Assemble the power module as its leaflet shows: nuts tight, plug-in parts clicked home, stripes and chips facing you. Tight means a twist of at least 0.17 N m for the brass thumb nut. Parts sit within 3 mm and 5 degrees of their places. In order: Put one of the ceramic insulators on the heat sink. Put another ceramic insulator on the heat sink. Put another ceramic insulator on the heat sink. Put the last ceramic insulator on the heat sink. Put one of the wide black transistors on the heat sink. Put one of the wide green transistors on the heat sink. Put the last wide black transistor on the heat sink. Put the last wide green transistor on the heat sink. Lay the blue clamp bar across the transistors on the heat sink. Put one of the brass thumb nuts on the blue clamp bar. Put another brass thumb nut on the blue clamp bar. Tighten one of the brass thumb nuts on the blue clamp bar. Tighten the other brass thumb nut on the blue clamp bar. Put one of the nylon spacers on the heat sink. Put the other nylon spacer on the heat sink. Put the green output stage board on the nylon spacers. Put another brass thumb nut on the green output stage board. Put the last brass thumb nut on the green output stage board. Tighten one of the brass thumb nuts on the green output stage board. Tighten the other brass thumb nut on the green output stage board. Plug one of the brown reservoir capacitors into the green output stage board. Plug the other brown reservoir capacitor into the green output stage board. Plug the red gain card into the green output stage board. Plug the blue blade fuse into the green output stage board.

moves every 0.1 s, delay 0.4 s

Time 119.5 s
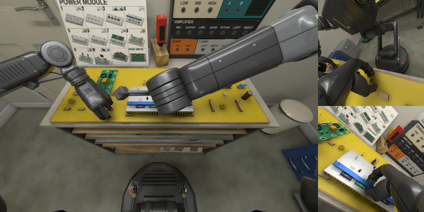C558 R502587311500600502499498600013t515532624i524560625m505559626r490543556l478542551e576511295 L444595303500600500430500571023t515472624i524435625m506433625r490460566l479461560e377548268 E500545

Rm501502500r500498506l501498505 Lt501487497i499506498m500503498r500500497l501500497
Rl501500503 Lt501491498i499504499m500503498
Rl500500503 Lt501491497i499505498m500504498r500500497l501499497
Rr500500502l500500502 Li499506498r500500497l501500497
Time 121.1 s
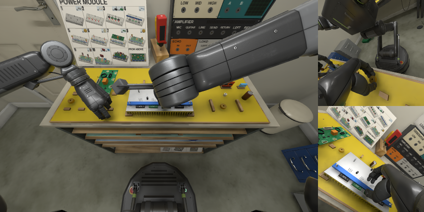C558 R503579311500600502493498600022t515528624i524565625m506566626r490540566l478539559e581508291 L444595303500600500430500571017t515470624i524438625m507437625r490459558l479460552e377548268 E500545

R533495502500463499500 L505467500500497501500
R532495502500464500500 L511459500500494500500
R533495502500463500500e524536486 L524461500500488500500
R535496503500461499500e516540494 L536467501500481500500e509482510
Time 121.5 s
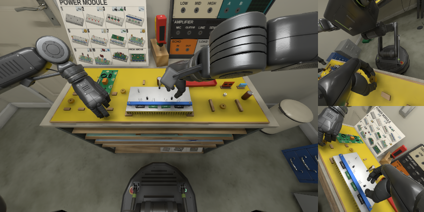C558 R516571312500600501448499585022t515528624i524565625m507566626r490540566l479539560e608514279 L444591303500600500430500571017t515470624i524438625m507437625r490458557l478459551e377546268 E500545

R537496503500460499500 L547479503500475500500
R537495502500459499500 L552489504500472500500t502489497m499505498r500499500
R536495502500459499500 L555496503500471499500t502488496i499507498
R536495502499458499500 L556498503500469499500t502486496m500506498e517485516
